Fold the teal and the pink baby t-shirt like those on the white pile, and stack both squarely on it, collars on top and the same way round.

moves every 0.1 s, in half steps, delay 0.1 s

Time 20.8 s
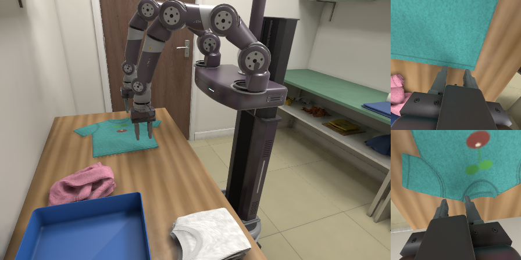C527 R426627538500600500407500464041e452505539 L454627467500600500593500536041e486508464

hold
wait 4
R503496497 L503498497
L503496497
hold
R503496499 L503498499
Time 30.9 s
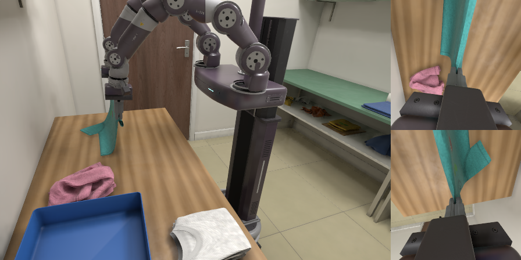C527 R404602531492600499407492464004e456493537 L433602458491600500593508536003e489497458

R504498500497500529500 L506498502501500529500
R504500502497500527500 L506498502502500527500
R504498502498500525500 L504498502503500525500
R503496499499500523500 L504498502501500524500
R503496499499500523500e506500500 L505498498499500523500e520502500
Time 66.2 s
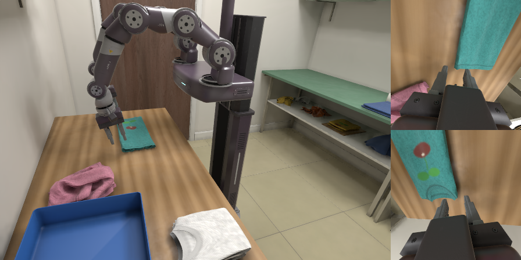C527 R403626531520598508409522465040e424511537 L431626458520598508591478535040e454512460

R504478500 L503478499498500506500
R502492501499500502500
hold
hold
R525498502501514503500 L497498512501514503500
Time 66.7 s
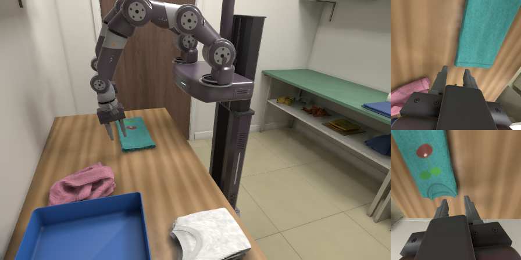C527 R402622531516598506408517465040e427506538 L431623458516598506592482536040e457506461

R550498506500528506500 L493496523502530505500
R556498506499534508500 L489496526502534505500
R555498503500536506500 L489498526503534503500
R552498500500534506500 L489500526503534503500
R551500497500534506500 L489500526505534504500
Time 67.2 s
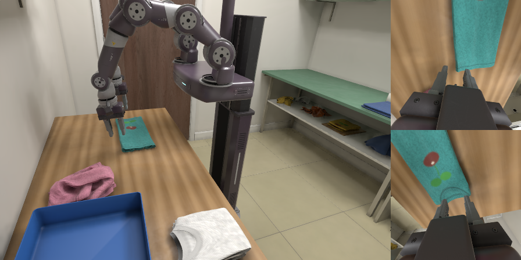C527 R415622532512599502401512491040e431501539 L428622464515599504598485509040e456506465

R550500495498534506500 L490498524505534504500
R548498494498534506500 L492498525502534505500
R544498492500534506500 L491498527502534505500
R541498489500534506500e515492485 L491498527503534503500e500502511
R540498488498534506500 L492498525505532504500
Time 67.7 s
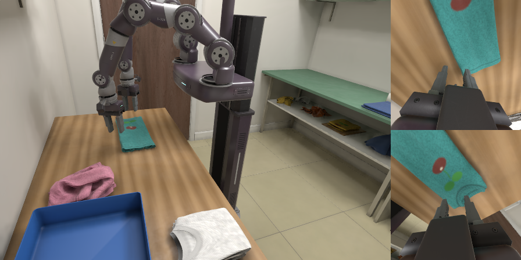C527 R427622530505600498403505523040e436497537 L425623471512599503597489477040e455507471

R536498487498534506500 L492498525504532506500
R535498484500534506500 L494498526502534505500
R531498483500534506500 L494498526502534505500
R526498478498534506500 L492498525503534503500
R521498476498532506500 L492498525503534503500
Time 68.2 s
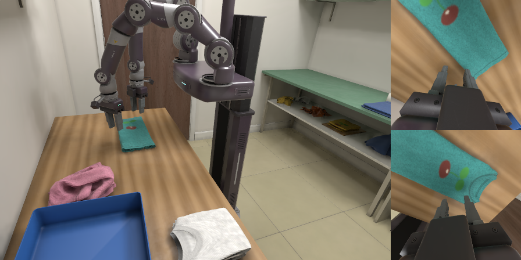C527 R436622526498600497415500553040e447496534 L422622478508600502585494447040e456507475

R519500475499530502500 L494500526503530503500
R520502474496528498503 L496502526504528502503
R519502471496528498500 L496504524504526502500
R518504468496528500500 L500504526502526501500
R518506466496526500500 L501506529502528501500
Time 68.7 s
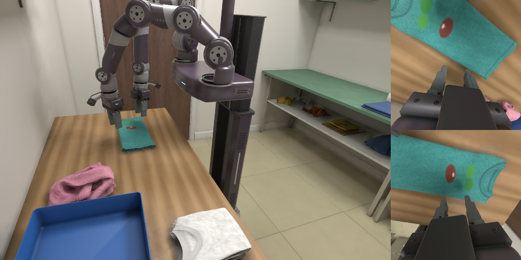C527 R441623519495600497434500575043e453497529 L420623485507600503567497425043e455508480

R521508465496526498500 L503508529502528501500
R519510465496526498500 L506510528504526502500
R518510462494526498503 L506510528504526502503
R519510460494526498500 L506510528502526501500
R517510464496526498500 L506510526502526501500
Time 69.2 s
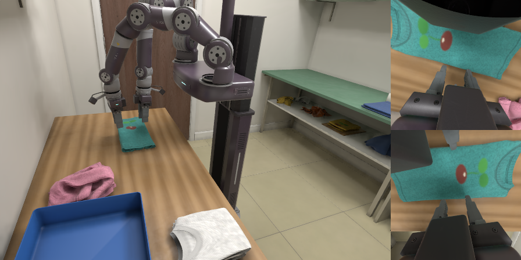C527 R445626510495600494453503588045e458500524 L421626492507600503547499412045e455511485

R512504477497516501500 L504506517502516501500
R504500491 L504502506
hold
hold
hold
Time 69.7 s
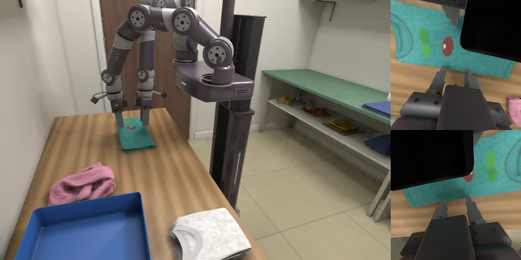C527 R447627505494600493464504593046e460502520 L421628496507600503536500407046e455512487

hold
R499512502 L504512502
R498526504501500503500 L503526503
R498530504503500503500 L503530503501500498500
R499526502503500503500 L504526502
R499522502502500505500 L504522502501500498500
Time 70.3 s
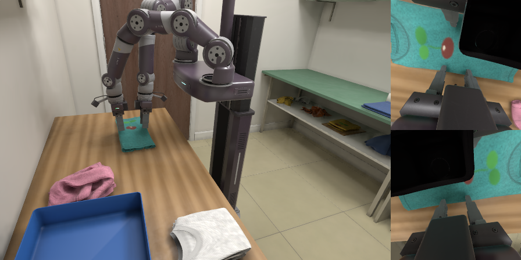C527 R446632506493600494464503593046e460507520 L422632496508600503536500407046e454517488

R501518503 L502518501501500498500
R502514501 L502514501
R502512501 L502512501
R501510498 L502510501
R502510501 L502510501
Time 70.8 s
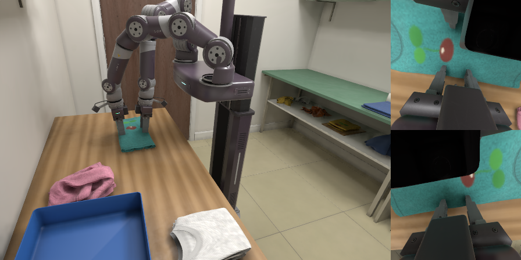C527 R446637506491599495464501593046e461512520 L422637496510599503536500407046e452521488

R502508501 L503508499
R502506501 L501506498
hold
hold
R502504501500500500490 L502506501500500500490
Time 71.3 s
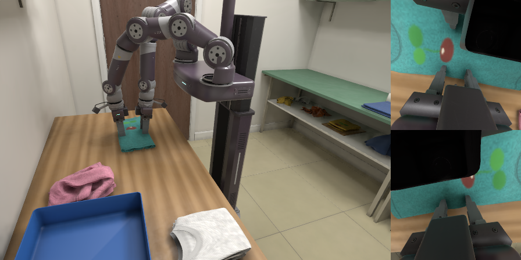C527 R446639506491599495464501593046e460514519 L422639496509599504536500407046e452523488

R502504501500500500490 L502506501500500500490
R502502501500500500490 L503506499500500500504
R501502498500500500504
R501504498
hold
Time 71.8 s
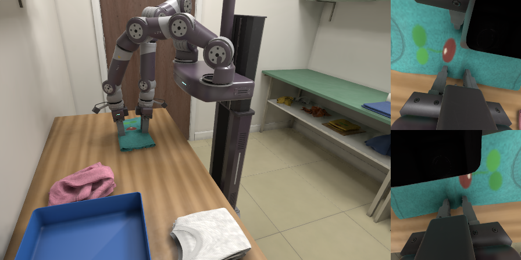C527 R446639506490599496464500593031e460514519 L422639496509600504536500407040e452523488

hold
hold
hold
hold
R500502500498500499490 L503506499500500500490
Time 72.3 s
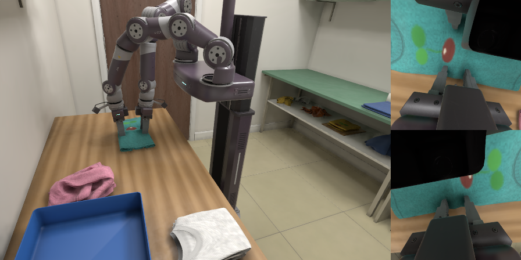C527 R446639506490599496464500593040e460514519 L422639496509600504536500407040e452523488

R502502501500500500490 L503506499500500500490
R502504501500500500503
L503506499499500497503
R500502500500500500494 L503506499501500498496
L502506501500500500500
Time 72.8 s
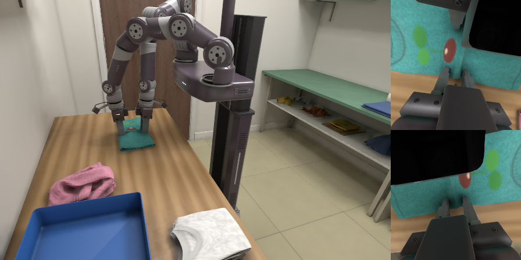C527 R446639506490599496464501593033e461514519 L422639496510599504536500407033e452523488

hold
hold
R503504499498500499494 L503506499500500500492
hold
R502502501500500500493 L504506500500500500494
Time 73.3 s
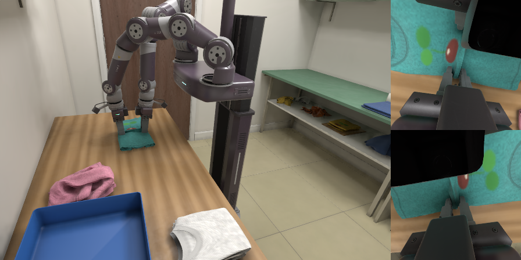C527 R446639506490599495464501593020e461514519 L422639496509600503536500407020e452523488

hold
hold
R502504501500500500493 L504504500501500498493
R502502501500500500493 L504504502501500498493
hold
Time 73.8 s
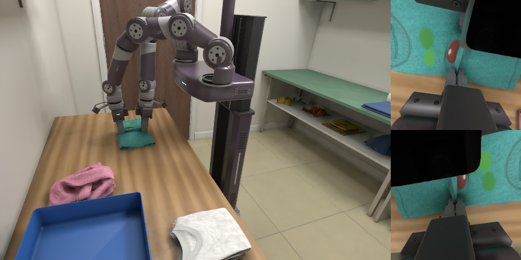C527 R446639506490599495464501593007e461514519 L422639496509599504536500407007e452523488

hold
L503504499
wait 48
R502500501 L502502501
hold
hold
R502490501 L503490499
R503478499 L503478499
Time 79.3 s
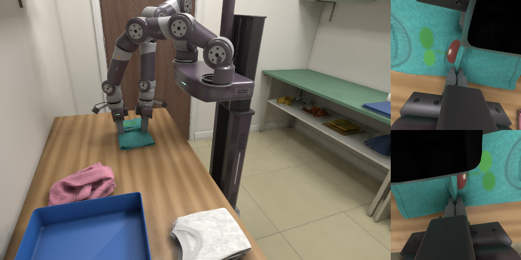C527 R446638506490599495464501593006e461513520 L422638496510599504536500407007e452523488

R503472499 L502472501500500500495
R503470499 L504470502
R502470501 L502470501
R502470501 L500470500
R503470499 L500470500
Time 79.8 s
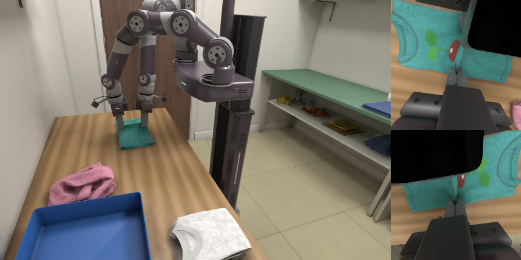C527 R446631506490599495464501593006e461506520 L422631496510599504536500407004e454517487

R503470499 L502470501
R502472501 L502470501
R502472501502500501500 L502468501
R502470501 L502468501
R503470499 L502470501501500498500
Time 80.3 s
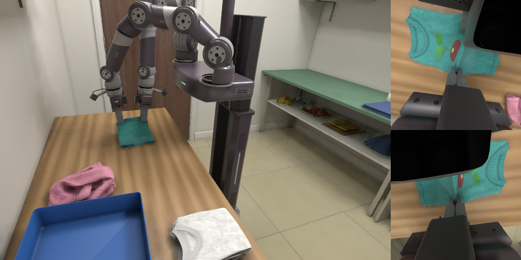C527 R446623506490599496464500593006e461498519 L422623496510599504536500407004e456510487

R503470499499500502500 L500468500
R502470501 L500468500
R502468501 L502468501
R502468501 L504468502
R502470501 L502468501
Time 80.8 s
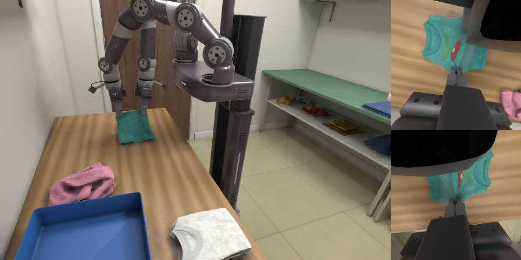C527 R446615506489599495464500593006e462490520 L422615497510599504536500407004e458504486

R500468500 L503468499
R502468501 L503466499
R502468501 L503466499
R503468499 L502466501
R503468499 L502468501
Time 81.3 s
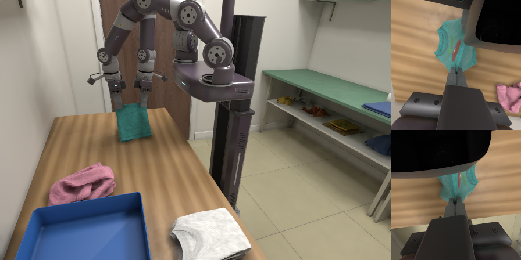C527 R446605506489599495464500593006e462481520 L422606496510599504536500407004e461497486

R500466500 L500466500
R498466499499500502500 L502466501
R499470497 L502466501
R501470498e520482526 L502470501e508486497
R498468499499500502500e528484536 L502470501
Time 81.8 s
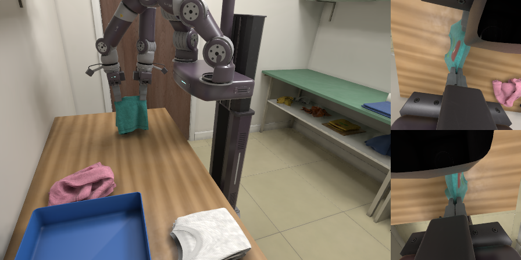C527 R446597505488599495464500593006e463473521 L422596497510599504536500407004e464491485

R501468503 L504466500
R504464500 L502470501501500498500
hold
R504494500
L501500498
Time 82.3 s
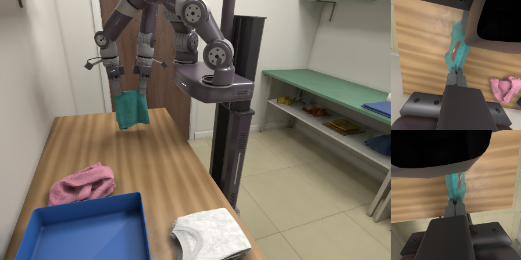C527 R446591506489599495464500593006e468469528 L422591497511599505536500407004e467489485

hold
R503500499
hold
hold
hold
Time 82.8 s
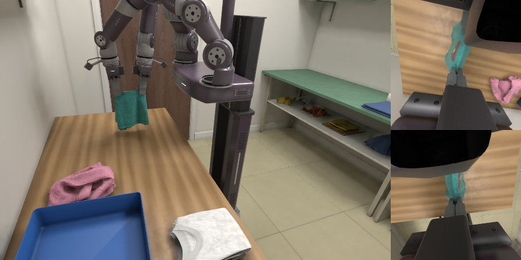C527 R446591506489599495464500593006e468469528 L422591496511599505536500407004e467489484

hold
L502498501
hold
hold
hold
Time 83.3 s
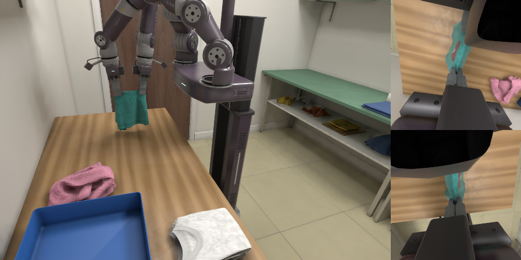C527 R446591506489599495464500593006e468469528 L422591496511599505536500407004e467489484

hold
hold
hold
hold
hold
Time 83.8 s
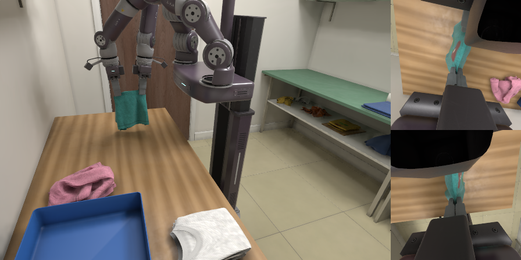C527 R446591506489599495464500593006e468469528 L422591496511599505536500407004e467489484

hold
hold
R497496501499494508500 L498496495497494501500
R492494499498488514500 L492496488497488503500
R492494499498486516500 L493494486498484506500
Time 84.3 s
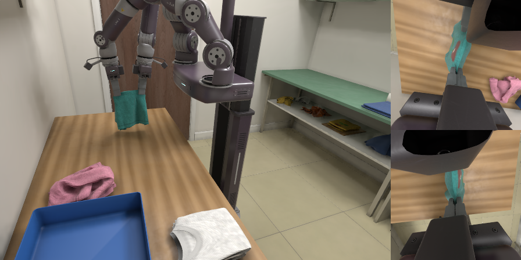C527 R445591506485599494461499592006e468469528 L421591496511599504539499408004e467489484

R490496498498484516500 L493494486498484506500
R488494497497484518500 L495494487496484505500
R488494497498484516500 L497494486496484505500
R489496500500482515500 L500494485500480506500
R488496497503478514500 L501494483501476509500
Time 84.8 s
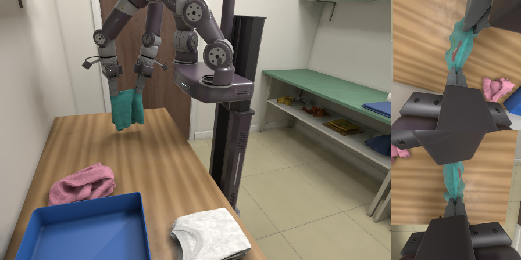C527 R441590505471595489448495585006e472470530 L419590492506600502553499415004e468488483

R489494495505476513500 L503496482501474509500
R489494495506474511500 L504494480501472509500
R488494497505474513500 L504494480502472510500
R488494497505476513500 L506494481500474511500
R488494497504476512500 L507494479500474511500
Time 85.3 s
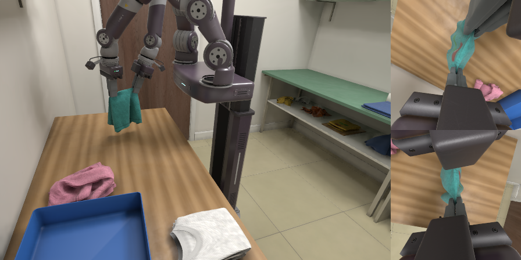C527 R437589504463592485431484570006e473471532 L420589486496600504572506431004e471484479

R488496497504476512500 L507494479501474509500
R488494497505476513500 L507494479501474509500
R487494495505476513500 L506494481501472509500
R487494495504476512500 L508494482502472510500
R486494496505476513500 L508494482502474512500
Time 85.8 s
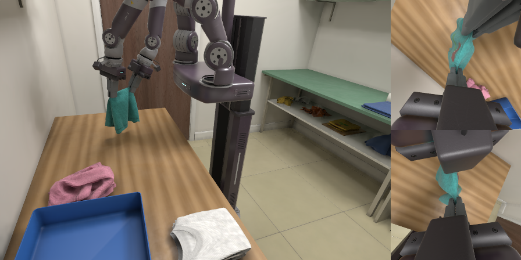C527 R433588502457588479419473552006e473472534 L421588481486599502586513452004e476480477

R487494495506478511500 L509494484502476512500
R488494493507480509500 L507494483504478510500
R486494492509482510500 L505494483506478511500
R485494489509482510500 L507494483506478511500
R486494488507480509500 L507492483506478511500
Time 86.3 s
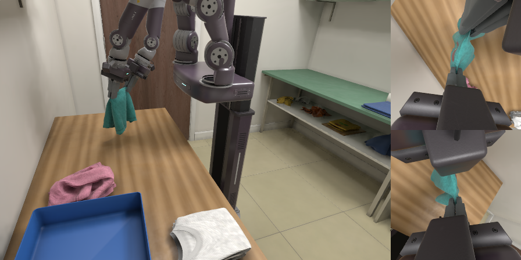C527 R429587500453585477414462533006e472473534 L422587476475597502593524472004e480477474

R488494488506480511500 L507492483505478513500e510486491
R489494489508480512500e517518522 L508494486505478513500e502490496
R488494486509480510500 L508494486506478511500
R489494489507482509500 L509496489506478511500
R488492486507482509500 L506494485505478513500
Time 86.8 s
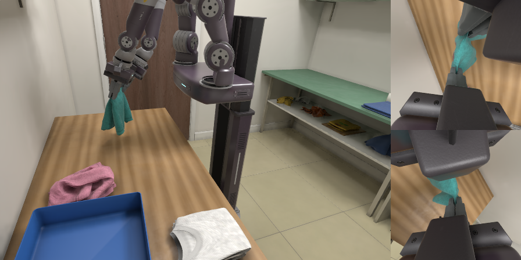C527 R425585497450582474413452513006e473476535 L424585472464593500593536494004e483474472

R489496485509480510500 L506498485505478513500
R488496486509480510500 L506496485506478511500
R490496487506484511500 L506496485507480514500
R492498488504486510500 L509498489508484518500
R493498486504486510500 L508498490507486520500
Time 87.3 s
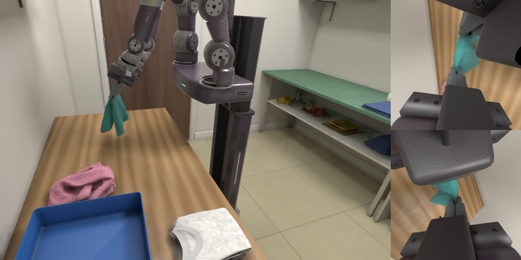C527 R422585493447580471418443495006e471476533 L425585467453588498587547514004e486473471

R493498486504486510500 L508498490508486518500
R495498487504486510500 L506498490508486518500
R495498487504486510500 L508500490507486520500
R495500487505486509500 L508498490507484520500
R495498487505488509500 L508498492506486518500
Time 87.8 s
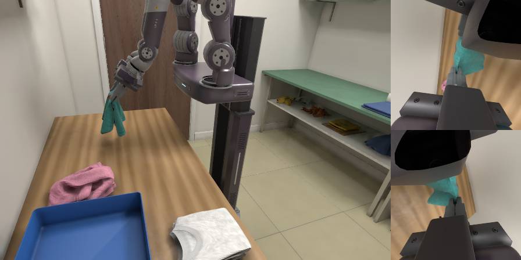C527 R419585489444576467425437481006e470478531 L427585464438578495574561528004e487475470

R497496492503492508500 L506498496504492510500
hold
R504500502500500500500
hold
hold
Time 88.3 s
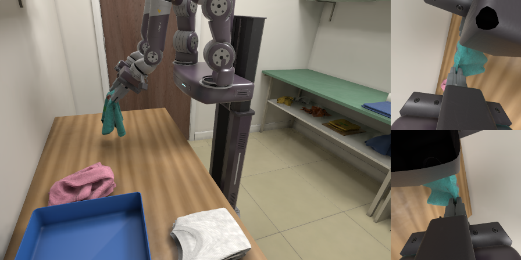C527 R419585487443575466428434477006e470479530 L428585463433574494569564534004e487476469

hold
R501498503 L501500503
R500498504
L501498503
hold
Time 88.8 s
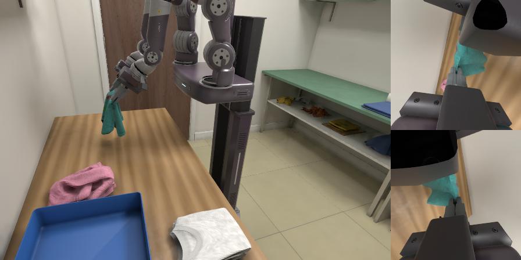C527 R418585487443575466428435477006e469479530 L428585464433574494569564534004e487476469

hold
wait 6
B495502500
B486505500
B477508501
B469511501
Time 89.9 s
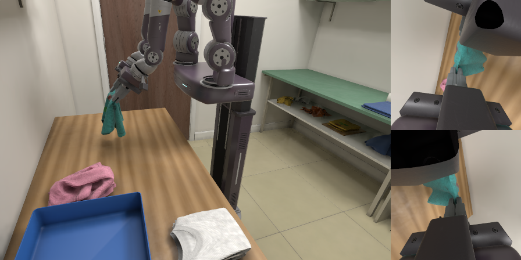C527 R420585488443575466428435477006e472479530 L429585464434575494569564534004e490476470

B460515501
R503498499 B453517501
B448519501
B443521501
B440522502
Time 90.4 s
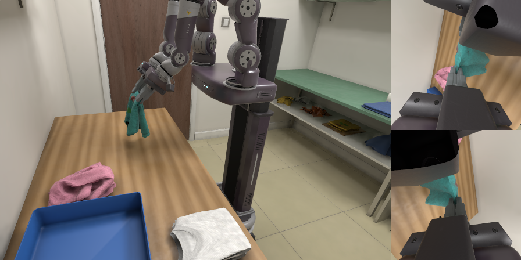C527 R445585488443575466428435476006e496479530 L455585464433574494569564534004e514476470

B437523502
B436523502
B436523502
B438523501
B441522501
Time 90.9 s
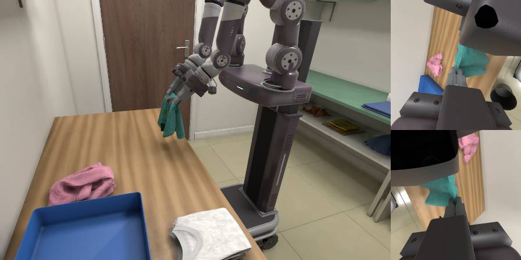C527 R482585487443575465428434476006e533479531 L492585464433574493568564534004e551476470

B445520501
B450518502
B456516501
B463513501
B472510501
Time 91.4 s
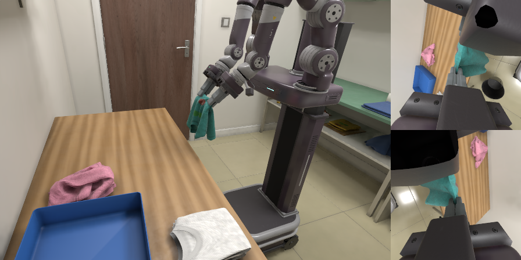C527 R514585488443575465429434476006e564479531 L524585464433574493568565535004e582476471

B480508501
B489505500
B497503500
B500507500
B500516500
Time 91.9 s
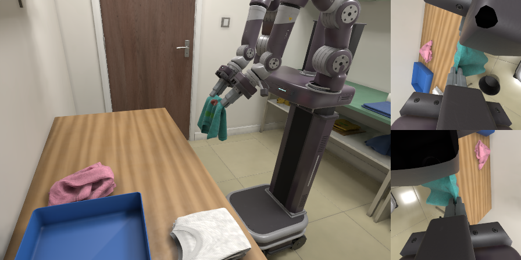C527 R524585487443575465429434476006e574479531 L534585464433574493568565535004e592476471

B500526500
B500535500
B500543500
B500550501
B500556501
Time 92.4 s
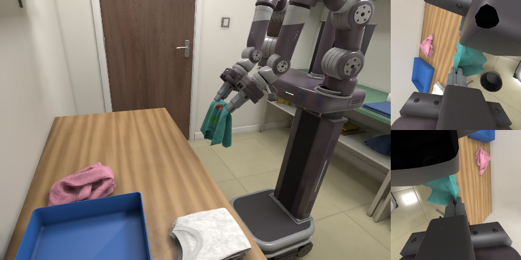C527 R529585473444575465429434476006e580479516 L539585450433574493568564535004e598476456

B500561500
B500565500
B500567501
B500568501
B500568501
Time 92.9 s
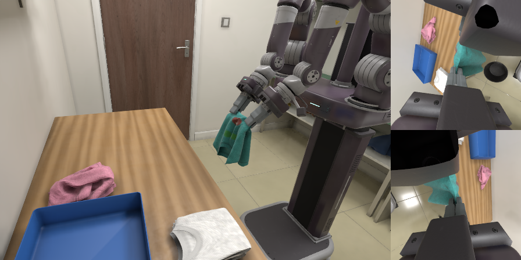C527 R542585441444575465429435475006e592479485 L552585418434574493568564535004e611476425

B500568501
B500564500
B500560500
B500555501
B500549501
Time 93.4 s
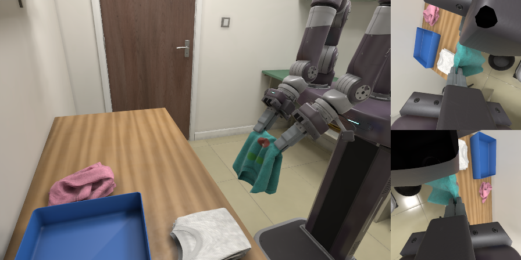C527 R556585407444575465429435475006e605479452 L565585384433574493568564535004e624476391

B500542500
B500534500
B500525500
B500516500
hold
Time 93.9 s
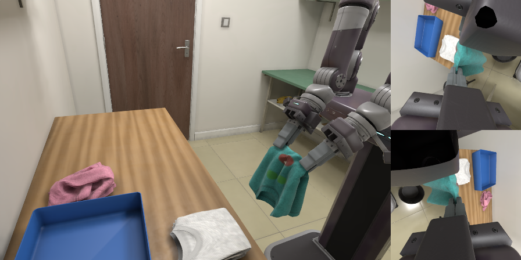C527 R564585387444575465429435475006e613479432 L574585364433574493568564535004e632476372

hold
hold
hold
hold
hold
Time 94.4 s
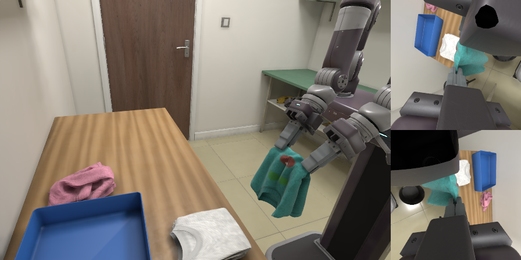C527 R564585387444575465429435475006e614479430 L574585363434574492568564535004e633476370

R502494501 L502494501
R501484503e500484500 L501482503e500484500
R501468503e498468499 L501468503e498468499
R502454501e502458501 L502456501e502458501
R502448501e504454506 L502450501e508454501
